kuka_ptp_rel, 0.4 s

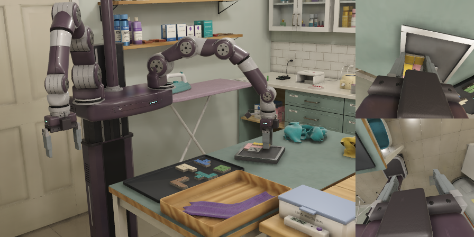R joints 43 19 25 104 0 32 -43, 323 -433 196, 0 0 -100, 0 -100 0, 94. L joints 33 60 21 63 0 36 -6, 470 454 40, 0 1 -100, 44 -90 0, 50. Torso joints 829. Base. Camera 1657 -1014 656, -75 61 -25, 64 77 -4

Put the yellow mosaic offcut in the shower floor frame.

R: PTP_REL {A1 -0.03, A2 0.02, A3 0.00, A4 -0.02, A5 -0.02, A6 0.01, A7 0.05}
L: PTP_REL {A1 0.02, A2 0.56, A3 0.33, A4 -0.10, A5 0.00, A6 -0.78, A7 -0.02}
L: GRIP(40.2)
